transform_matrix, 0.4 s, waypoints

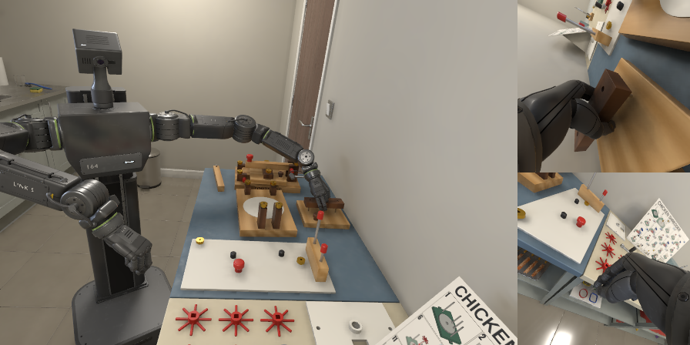R 598 -23 962, 0 0 -100, 65 76 0, 0, tips 12 36 103, 20 42 105, 5 43 105, -9 35 51, -18 34 46. L 506 680 902, 27 33 -91, -88 46 -10, 21, tips 13 -22 103, 20 -57 104, 6 -56 104, -9 -36 47, -18 -35 43. Base. Camera 1171 -116 1469, -74 53 -41, 54 83 10
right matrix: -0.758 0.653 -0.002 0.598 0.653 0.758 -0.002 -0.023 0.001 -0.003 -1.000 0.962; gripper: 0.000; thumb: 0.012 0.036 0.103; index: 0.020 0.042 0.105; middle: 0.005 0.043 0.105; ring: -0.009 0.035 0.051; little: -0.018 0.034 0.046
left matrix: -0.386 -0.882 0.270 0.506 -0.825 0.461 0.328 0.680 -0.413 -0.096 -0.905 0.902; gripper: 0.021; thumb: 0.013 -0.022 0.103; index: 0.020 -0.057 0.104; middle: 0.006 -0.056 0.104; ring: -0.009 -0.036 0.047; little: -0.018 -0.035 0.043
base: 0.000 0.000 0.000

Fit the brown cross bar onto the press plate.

right matrix: -0.758 0.653 -0.003 0.598 0.653 0.758 -0.001 -0.023 0.002 -0.002 -1.000 0.962; thumb: 0.013 0.039 0.103; index: 0.019 0.039 0.104; middle: 0.005 0.041 0.104
left matrix: -0.391 -0.883 0.260 0.506 -0.830 0.461 0.314 0.680 -0.397 -0.093 -0.913 0.898; gripper: 0.006; thumb: 0.014 -0.040 0.098; index: 0.019 -0.047 0.102; middle: 0.005 -0.049 0.102; little: -0.018 -0.034 0.043
